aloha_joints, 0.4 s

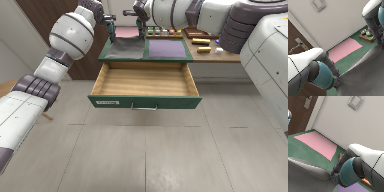R joints 131 11 -99 57 -122 54 -120, 1071 33 896, 20 0 -98, 98 0 20, 0, tips 20 49 154, 30 62 155, 4 60 153. L joints 99 27 -38 72 32 -70 24, 1041 236 885, 20 -1 -98, -98 0 -20, 0, tips 21 -51 154, 31 -66 155, 3 -61 155. Torso joints 280. Base. Camera 253 1 1222, 62 1 -79, 2 -100 0
[1.725, 0.466, -0.656, 1.263, 0.556, -1.229, 0.421, 0.00, 0.021, -0.051, 0.154, 0.031, -0.066, 0.155, 0.003, -0.061, 0.155, 2.280, 0.198, -1.728, 0.986, -2.135, 0.949, -2.100, 0.00, 0.020, 0.049, 0.154, 0.030, 0.062, 0.155, 0.004, 0.060, 0.153, 0.280, 0.000, 0.000, 0.000]

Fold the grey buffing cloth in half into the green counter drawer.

[1.719, 0.432, -0.657, 1.172, 0.508, -1.089, 0.403, 0.00, 0.026, -0.092, 0.134, 0.028, -0.040, 0.143, 0.007, -0.048, 0.148, 2.230, 0.140, -1.744, 0.846, -2.198, 0.836, -2.100, 0.00, 0.026, 0.089, 0.135, 0.028, 0.037, 0.142, 0.006, 0.050, 0.148, 0.280, 0.000, 0.000, 0.000]
